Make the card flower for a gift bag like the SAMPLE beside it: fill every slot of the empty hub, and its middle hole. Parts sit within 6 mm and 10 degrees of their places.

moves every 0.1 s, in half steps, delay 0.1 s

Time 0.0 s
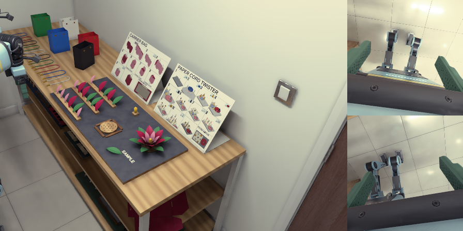C537 R352697531500600500558500418110e332651456 L304684594499600500557500418110e258660647

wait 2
B501497500
B502494500
B503492500
B505489500
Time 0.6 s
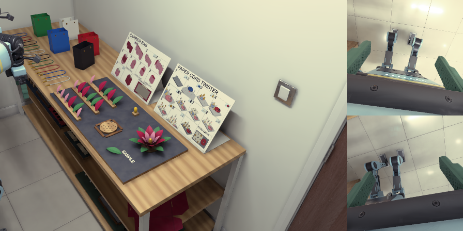C537 R353697530500600500558500418110e333651456 L305684593499600500557500418110e259660647

B506486500
B506484500
B507482500
B508479500
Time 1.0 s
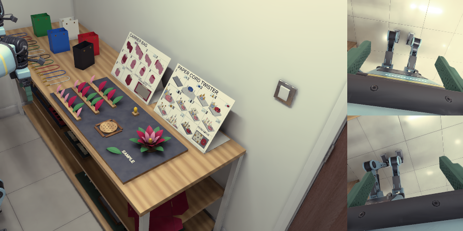C537 R359697526500600500558500418110e338651452 L311684589499600500557500418110e264660643

B509477500
B510475500
B511473500
B512470500
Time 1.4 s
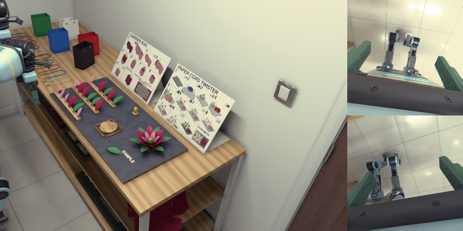C537 R368697520500600500558500418110e347651447 L320684583499600500557500418110e273660638

B513468500
B513467500
B514466500
B514465500
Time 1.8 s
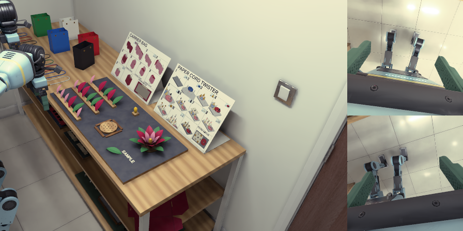C537 R380697512500600500558500418110e359651439 L332684575499600500557500418110e285660630

B515463500
B515462499
B515461499
B516460500
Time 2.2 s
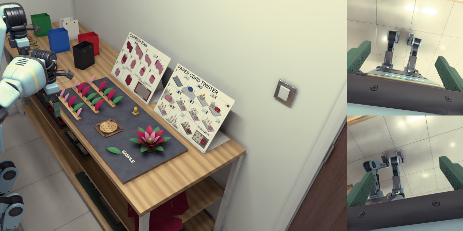C537 R395697503500600500558500418110e374651430 L347684566499600500557500418110e299660621

B516460500
B516460500
B516460500
B516459500
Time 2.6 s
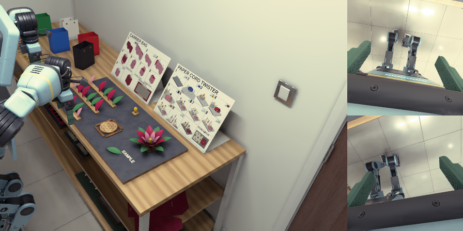C537 R410697492500600500558500418110e389651419 L363684555499600500557500418110e315660610

B516459500
B516460500
B516461500
B516462500
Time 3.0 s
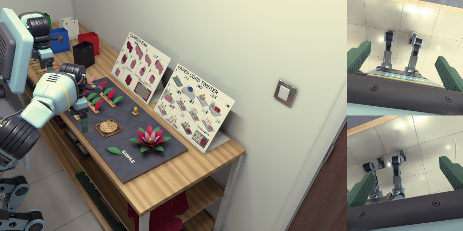C537 R426697482500600500558500418110e405651409 L378684545499600500557500418110e330660600

B515463500
B514464500
B514465500
B513466500
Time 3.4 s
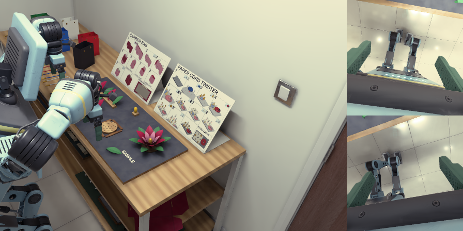C537 R440697473500600500558500418110e419651400 L393684536499600500557500418110e345660591

B513468500
B512469500
B511471500
B511474500
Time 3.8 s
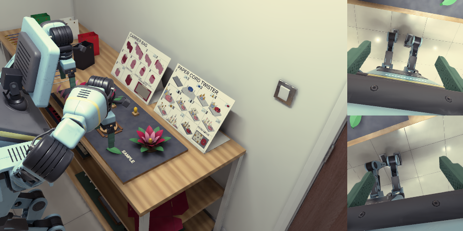C537 R453697465500600500558500418110e432651391 L405684528499600500557500418110e358660582

B510476499
B509478499
B508480500
B507483501
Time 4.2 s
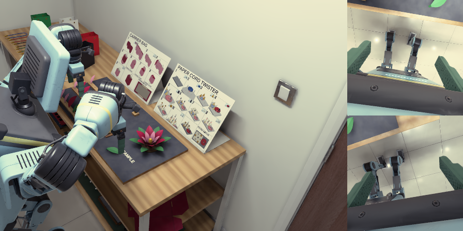C537 R462697459500600500558500418110e441651385 L414684522499600500557500418110e367660576

B506485500
B504488500
B503491500
B503493500
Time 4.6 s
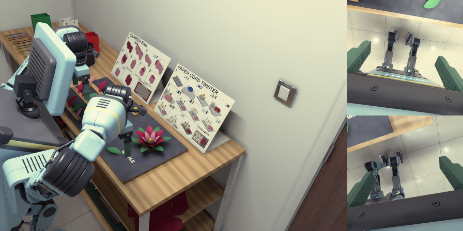C537 R467697455499600500558500418110e447651381 L420684518499600500557500418110e373660572

B502496500
hold
hold
R499500498 L500500500500502500460
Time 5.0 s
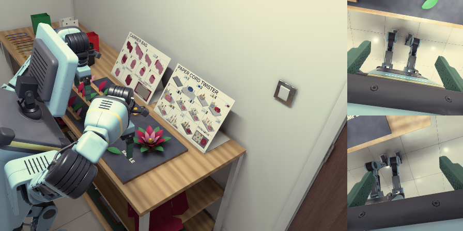C537 R469697454500600500558500418110e449651380 L421684517499600500557500418110e375660571

R508504494500502500500 L515500496498512504460
R519510485500504500500 L533504493495526509460
R531518472500508500500 L558516489493548516460e559524468
R541524461500512500500 L575528485492564522465e564514445
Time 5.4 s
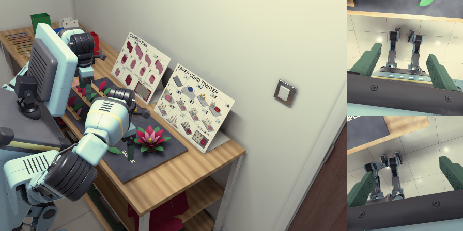C537 R471699452500600500556500417110e450652379 L425685517495600498545500411070e379662569

R547526456500514500500 L581540483495570525500e556496426
R547524456500512500500 L577548486497566525500e547486415
R545524458500512500500 L572554490499564524500e544486402
R551528455500514500500 L565564494501554520500e544504412
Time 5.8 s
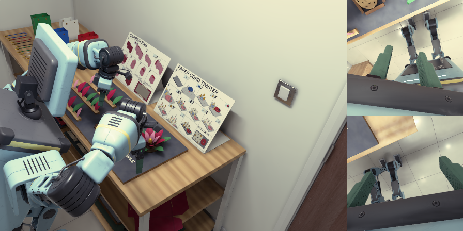C537 R481704443499600500548500412110e452658373 L442694513475597501497500400042e391663555

R559532446500516500500 L552574497503542513500e544528443
R566536441499518498500 L532584497504526507500e532536482
R566536441499518498500 L513586500e517532512
R563534444499518498500 L501584502e509526524
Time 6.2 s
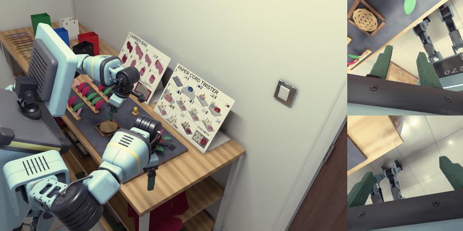C537 R494711432499600500537500407110e455666367 L451711512467594510471500404042e400667542

R558532448500516500500 L500582503e507526525
R544524459500512500500 L501584502
R528516472499508498500 L502584499
R514508486 L500584500
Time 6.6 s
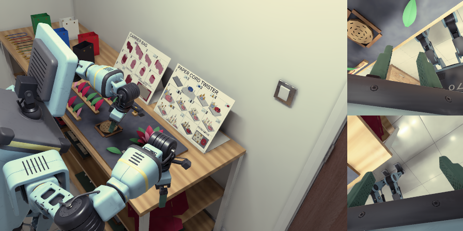C537 R505717422499600500527500404110e457674363 L451729513467594510471500404042e402673547

L501584502e512534511
R500500500500500500500 L501582502e509532511
L500578500e514536507
L500562500e509528505
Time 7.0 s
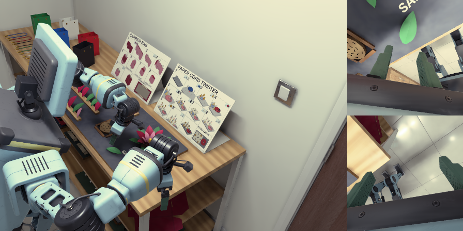C537 R506718420500600500526500403110e457675362 L451746513467594510471500404042e405681550

L500544500
L500522500
hold
hold
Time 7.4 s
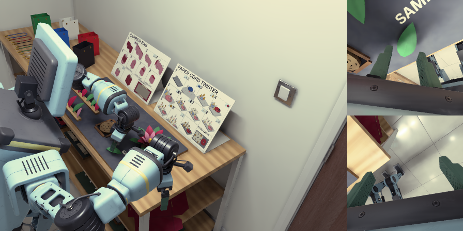C537 R506718421500600500526500403110e457675362 L451755513467594510471500404042e407686551

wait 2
L500512500
L499522498
L499528498
L499526498500500503493
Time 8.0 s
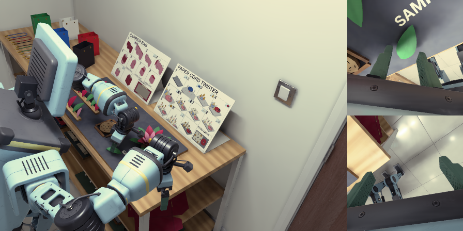C537 R506718421500600500526500403110e457675362 L451757513468594510471500404042e407687551

L500520500
L501512502500498500500
hold
hold
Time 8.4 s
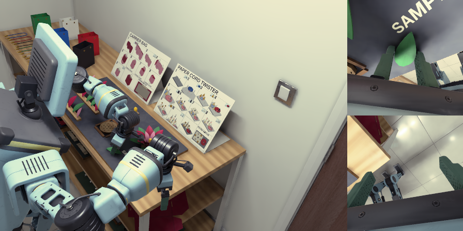C537 R506718421500600500526500403110e457675362 L451761512466594510471500404035e408690551

hold
L500500500500502500497
hold
L499500498500500500500
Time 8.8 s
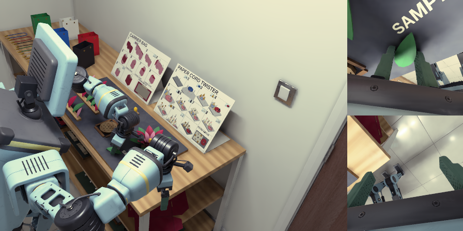C537 R506718421500600500526500403110e457675362 L451761513467594510471500404034e408690551

hold
hold
hold
L501492502
L500482500
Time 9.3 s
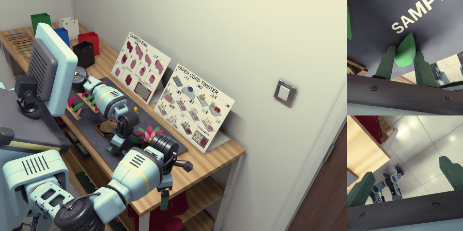C537 R506718421500600500526500403110e457675362 L451761512467594510471500404032e408690551

L500472500
L500462500
L500464500
hold
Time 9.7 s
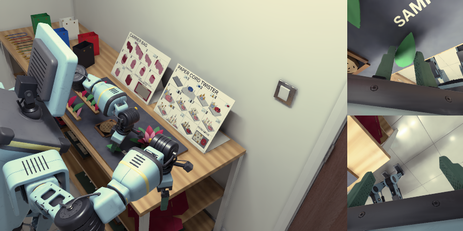C537 R506718421500600500526500403110e457675362 L451756512467594510471500404032e407687551

L500496500
hold
hold
hold
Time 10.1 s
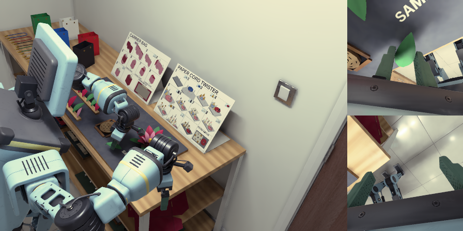C537 R506718421500600500526500403110e457675362 L451753512467594510471500404032e407686551

L501488517498494494500e485482517
L502478540496488485500
L505482579494478471500
L507494610491470458500
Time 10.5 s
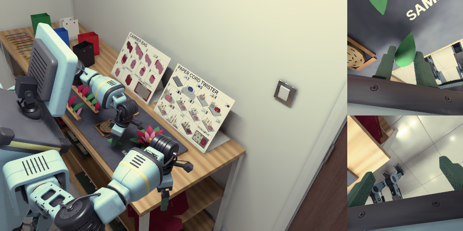C537 R506718420500600500526500403110e457675362 L451750518473596506477500403032e404683555

L511498633492462449500e397484620
L510498639494460448500e391486604
L509498622497466456500
L506498596501472466500
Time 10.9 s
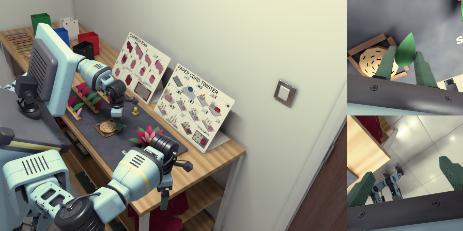C537 R506718421500600500526500403110e457675362 L453750546509600499504499400032e383679579

L506498557502484477500
L503498526502492490500
L502500509
L501500502500500500500
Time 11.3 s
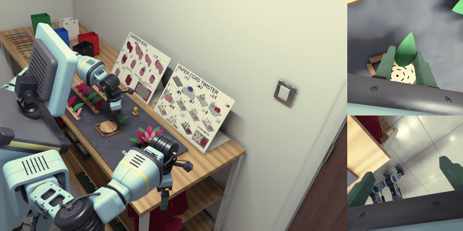C537 R506718421500600500526500403110e457675362 L454750557522598502515498401032e372680587

hold
hold
L497506500
L496512498
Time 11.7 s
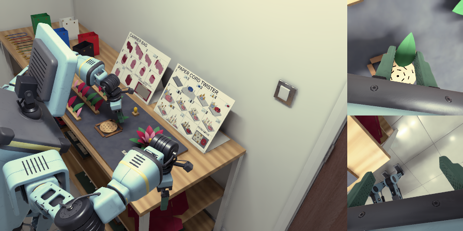C537 R506718421500600500526500403110e457675362 L454750557522597502515498401032e372680587

L496514498
L499512498
L501508502
L503506500
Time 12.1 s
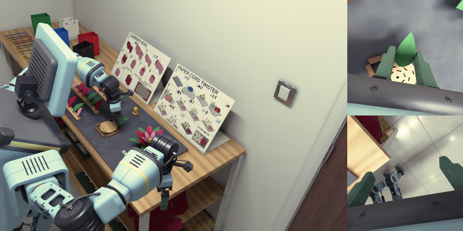C537 R506718421500600500526500403110e457675362 L454753557522598502515498401032e372681587

L503506500
L501506502
L501506502
L500504500
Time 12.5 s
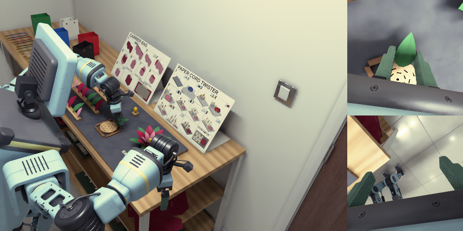C537 R506718421500600500526500403110e457675362 L454754557522598502515498401032e373682587

L499504498
hold
L500500500
hold
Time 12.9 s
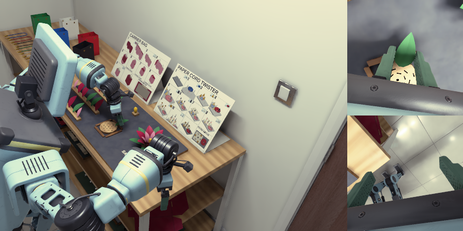C537 R506718421500600500526500403110e457675362 L454754557522598502515498401032e373682587

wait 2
L500504500
L500506500
L500506500
L500504500500500500507
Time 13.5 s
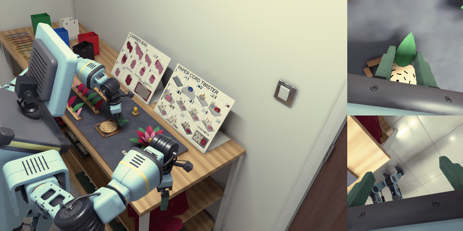C537 R506718421500600500526500403110e457675362 L454755557522598502515498401032e373682587

hold
hold
hold
L500496500
L500480500
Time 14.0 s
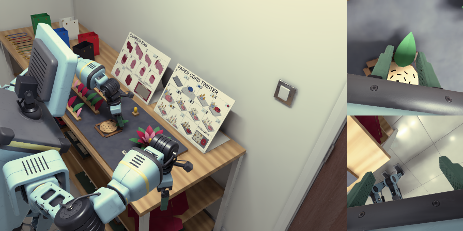C537 R506718421500600500526500403110e457675362 L454755557522598502515498401039e373682587

L500460503500498500500
L498436517500492503500
L499422540499484506500e487484500
L499436578497468513500e494496502
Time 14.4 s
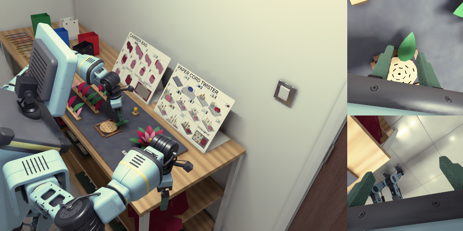C537 R506718420500600500526500403110e457675362 L454745559521598502519499402039e372680587

R501500502 L497462611495454519500e503504500
L499486625492448522500e515510496
L499496619491450520500
L498500589494462515500
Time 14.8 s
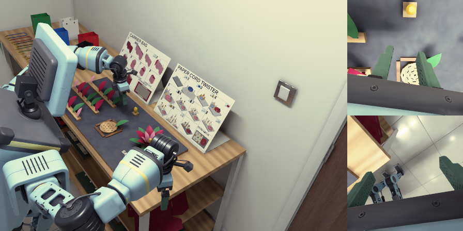C537 R506718421500600500526500403110e457674362 L454738583506600502550499413039e372680587

L499500555496476508500
L500500526498488504500
hold
hold
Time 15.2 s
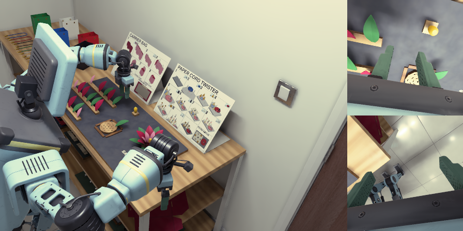C537 R506718421500600500526500403110e457674362 L453738593500600500563500422039e376683586

hold
hold
hold
B500505500
B499512500
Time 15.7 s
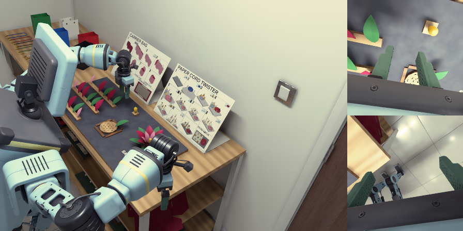C537 R506718421500600500526500403110e457674362 L453738593500600500563500422039e376683586

B499521500
B498527501
B498530501
B498528500
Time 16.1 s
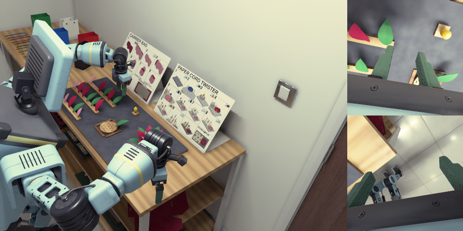C537 R500718428500600500526500403110e452674368 L447738601500600500563500422039e371683592

B498524500
B499517500
B500508500
hold
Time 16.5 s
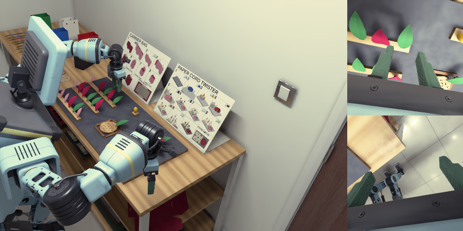C537 R494717436500600500526500403110e445674377 L441738608500600500563500422039e364683600

hold
hold
hold
hold
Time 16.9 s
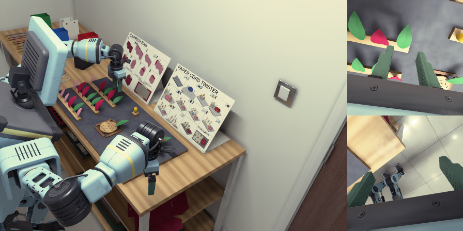C537 R494718435500600500526500403110e445674377 L442738607500600500563500422039e364683600

hold
hold
L500506500
L501516502
L501538502
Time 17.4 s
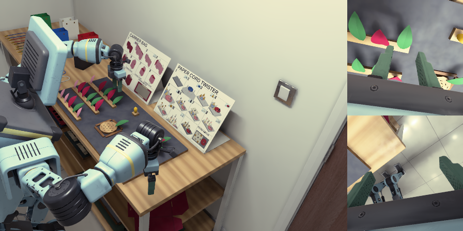C537 R494718435500600500526500403110e445674377 L442739608500600500563500422039e364683600

L501556502
L500556500
L500538500
L500518500
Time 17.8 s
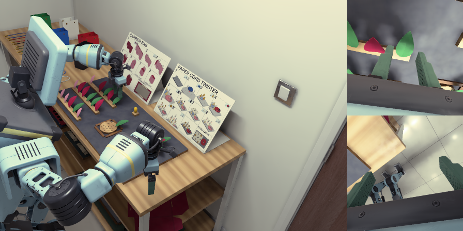C537 R494718435500600500526500403110e445674377 L442749608500600500563500422039e364688602

L500506500
hold
hold
L499510498
L499518498
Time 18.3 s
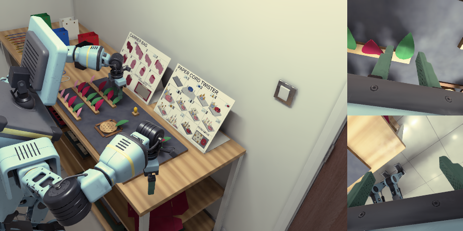C537 R494718435500600500526500403110e445674377 L442750608500600500563500422039e364689602

L499522498
L500520500500500500496
L500516500
L500510500
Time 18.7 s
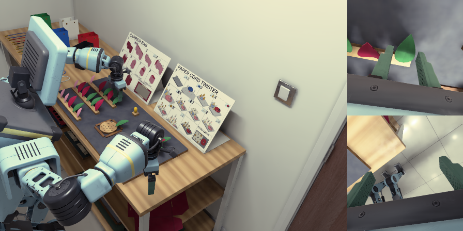C537 R494718435500600500526500403110e445674377 L441755608500600500563500422035e364691603

hold
hold
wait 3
L500500500500500500497
hold
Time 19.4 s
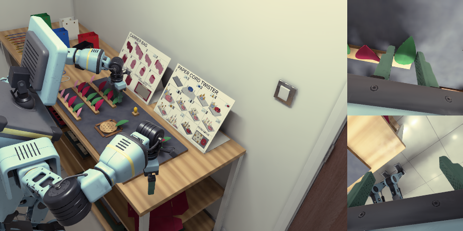C537 R494718435500600500526500403110e445674377 L441756608500600500563500422035e364691603

hold
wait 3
L500496500
L500486500
L500476500
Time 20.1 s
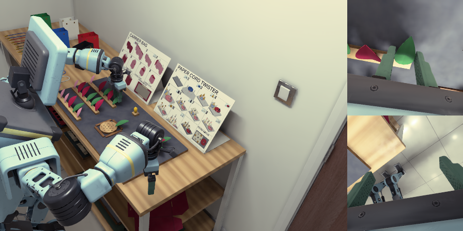C537 R494718435500600500526500403110e445674377 L441756608500600500563500422033e364691603

L500468500
L500470500
hold
hold
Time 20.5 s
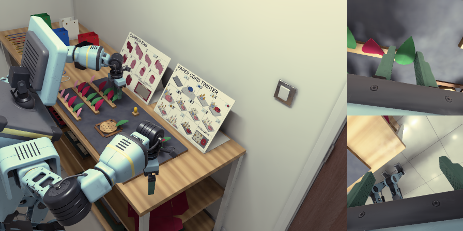C537 R494718435500600500526500403110e445674377 L441750608500600500563500422033e364689603

hold
hold
L502500480500494500500e501488494
L504500458500484500500
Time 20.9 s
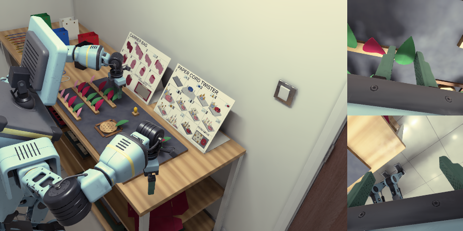C537 R494718435500600500526500403110e445674377 L441750607500600500563500423033e364689603

L505498421502468499500
L505500390500454497500
L507502373500450497500
L507502378502450499500e528466464
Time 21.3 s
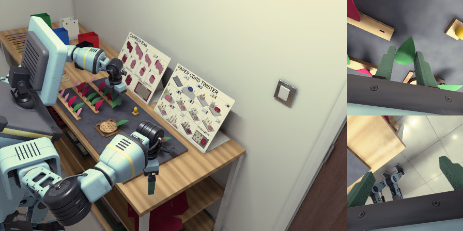C537 R494718435500600500526500403110e445674377 L443749588501600501581500441033e365684600

L505504408502460499500
L503504443500474500500
L501504473
hold
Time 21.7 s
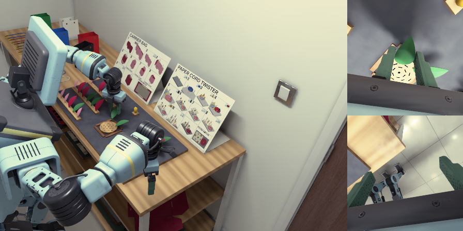C537 R494718435500600500526500403110e445674377 L444750571501600503593500463033e370679594

L500500500499500498500
hold
hold
L499506498
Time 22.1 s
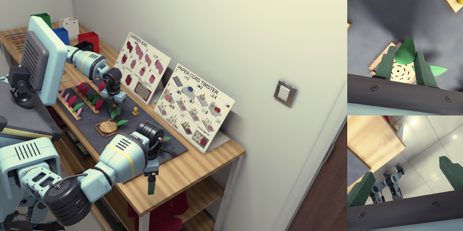C537 R494718435500600500526500403110e445674377 L444750571502600502593499464033e370679594

L498510494
L499512496
L499510498
L500508500
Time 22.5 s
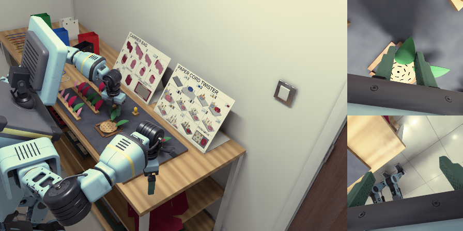C537 R494718435500600500526500403110e445674377 L443752570502600502593499464033e371680594

L501506502
L501506502
L500506503
L498506501
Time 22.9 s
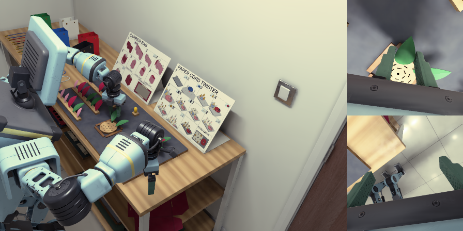C537 R494718435500600500526500403110e445674377 L443754570502600502593499463033e371680594

L500506500
hold
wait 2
L500502500
L500506500
